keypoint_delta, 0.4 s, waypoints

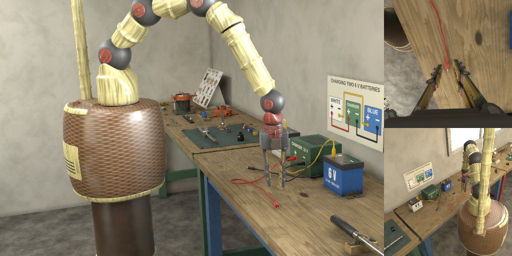R 256 551 1546, 2 100 4, 100 -2 0, 31. Base. Camera 643, -1 22 98, 100 6 0

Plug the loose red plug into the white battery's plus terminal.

R502516509494499480494501483 B500500500
